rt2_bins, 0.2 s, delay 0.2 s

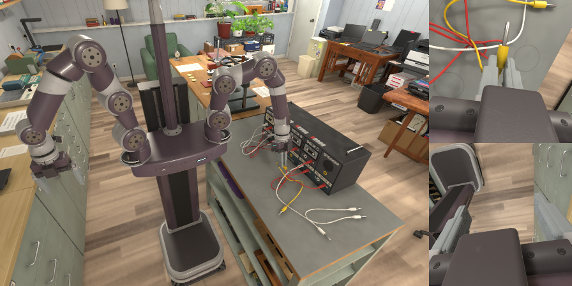R 149 -435 303, 0 0 -100, 0 -100 0, 94. L 233 451 144, 35 -5 -94, 21 -97 13, 12. Base. Camera 831 -154 889, -73 30 -62, 39 92 0

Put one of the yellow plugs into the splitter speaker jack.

0 128 128 128 128 128 128 0 110 138 128 124 126 170 254 128 128 128
